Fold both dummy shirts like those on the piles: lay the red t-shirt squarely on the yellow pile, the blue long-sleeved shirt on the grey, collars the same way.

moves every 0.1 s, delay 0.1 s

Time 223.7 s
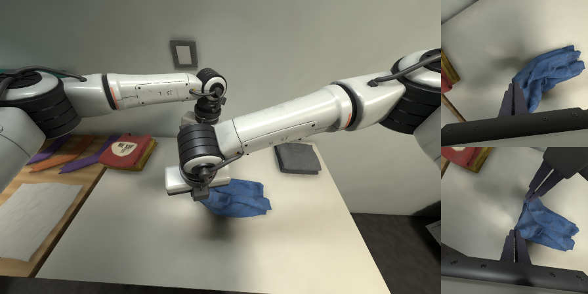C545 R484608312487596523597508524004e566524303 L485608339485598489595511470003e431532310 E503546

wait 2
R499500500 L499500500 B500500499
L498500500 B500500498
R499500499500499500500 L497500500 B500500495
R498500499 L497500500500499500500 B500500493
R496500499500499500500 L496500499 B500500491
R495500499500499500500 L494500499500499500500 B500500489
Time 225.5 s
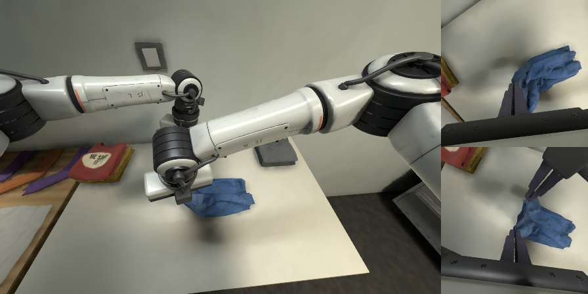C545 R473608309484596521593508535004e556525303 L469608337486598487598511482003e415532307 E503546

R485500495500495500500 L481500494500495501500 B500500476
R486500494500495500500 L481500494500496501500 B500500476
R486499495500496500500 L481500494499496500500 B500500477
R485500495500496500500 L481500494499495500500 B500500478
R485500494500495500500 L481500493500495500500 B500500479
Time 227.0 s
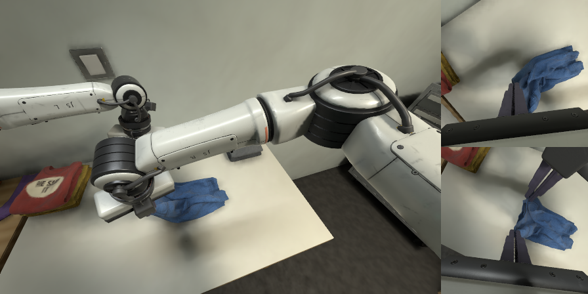C545 R452608300480596517583508556004e539528300 L443608327489598484599512505003e391532292 E503546

R496499497 L495500497 B500500498
R496500498500499500500 L496500498500499500500
R498500499 L497500499
R498500499500499500500 L497500499500499500500
R499500499
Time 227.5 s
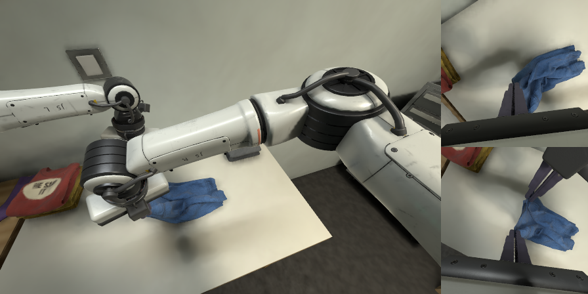C545 R450608299480597516581508557004e537528300 L440608325490598484599511507003e388532290 E503546

hold
hold
R500500500
hold
hold
R505498502500500501500 L504498502500500501500
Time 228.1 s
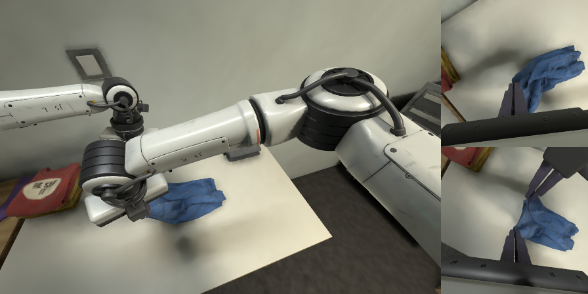C545 R450608299479597516581508558004e537528300 L440608325490598484599511508003e388532290 E503546

R512495505499500502500 L512495505499500502500
R517493507499500503500 L518493507499500503500
R519494508499501503500 L519494508499501504500
R520496508499501503500 L520496509500501503500
R521498508498500503500 L521497509500500503500
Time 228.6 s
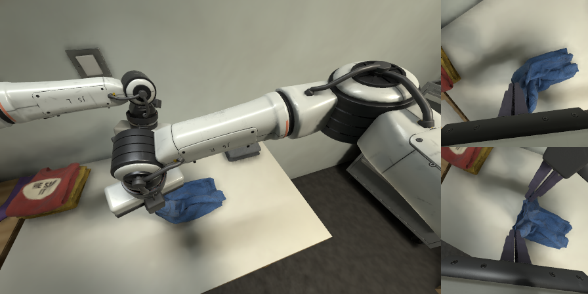C545 R459605303475595515581513557004e549527303 L449605329485597482598516507003e398531298 E503546

R522500508498500503500 L523499509499500503500
R524501509499500503500 L525501510499501504500
R526502510500500504500 L526502510500501504500
R528504511499500504500 L527504511500500504500
R528505511499500504500 L527505511500500504500
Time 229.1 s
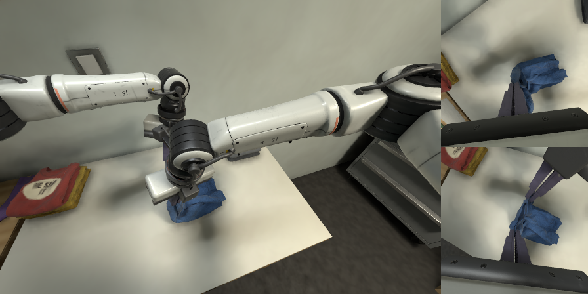C545 R472606308468594514580519557004e568529303 L463606334478596481597523506003e415531306 E503546

R527505510499501504500 L526505510500500505500
R525507509500501504500 L524507510501501504500
R523510509500500504500 L523510509501501504500
R521514509500500503500 L521514509500500504500
R520517509500501503500 L520517509500500504500
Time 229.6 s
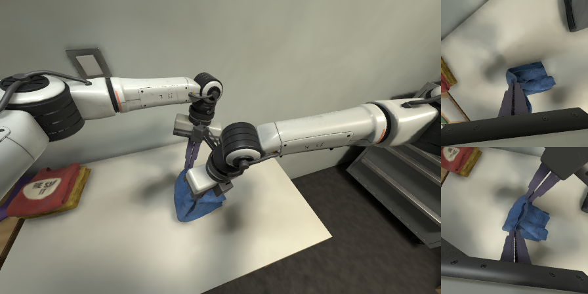C545 R486610313461591513579526556004e586534300 L476611339470593480595532505003e435535310 E503546

R518518507500501503500 L518518507501501503500
R516517506500500504500 L516517506501501503500
R512516504500500503500 L512516505501501503500
R509515503500500502500 L509515504
R507513503500501502500 L507513503501500502500
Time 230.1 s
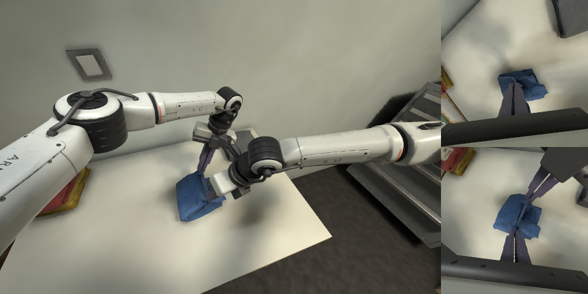C545 R493620316455589514577530556004e595541295 L484620343465592481593537504003e450541309 E503546

R506512502 L506513502
R506512502500500501500 L506512502500501502500
R505512501500500502500 L505511503500501502500
R504512501 L503511502
R503510500499500502500 L502511501501500502500
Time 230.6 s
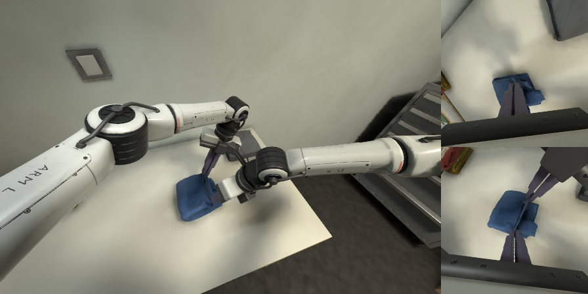C545 R496626317453587514577533555004e598545293 L486626344462590482592540504003e458546307 E503546

R502507500 L501508500
R501503500
hold
hold
hold
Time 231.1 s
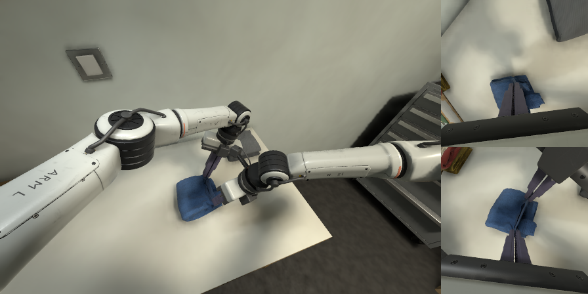C545 R497628317452587513576534555004e599546293 L487628344460590482591541504003e460547307 E503546

hold
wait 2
R503502500 L503502501
R505503501 L505503501
R506504501 L506504501
R506503501 L505503502
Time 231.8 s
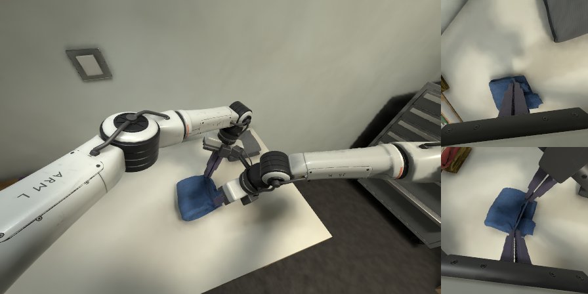C545 R498629317452587513576534555004e600547292 L488629344460590482591541504003e463548306 E503546

R505502500 L505503501
R505502500500500500505 L504502501500500500510
L504501501500500500506
R502500501501500499512 L503500501500500499513
R502500501501500498500 L502500501
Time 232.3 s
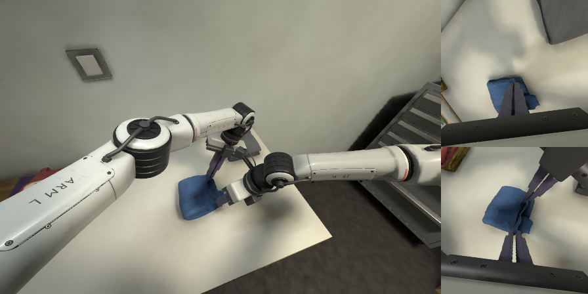C545 R501630318452587514576534555016e602547291 L491630345461590482591540504003e467549304 E503546

R502500501500500498508 L501500501501500499521
R502500501 L502500501501500499500
R503500501501500499500 L503500501500500498500
R505500502501500497500 L505500502501500497500
R507500502502500495500 L507500503502500495500
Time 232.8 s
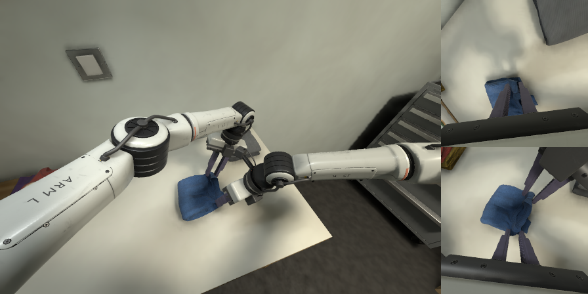C545 R502630318455588514578530555024e601546291 L492630345464592483593537505024e466549305 E503546

R510501503502500495500 L510501503502500494500
R512502504502500495500e500493501 L512501504502500495500
R513502505501500495500e499490502 L513501504501500495500
R512501504501500494503e498493502 L513502504501500494503
R511501503502500494500 L511502503502500495500
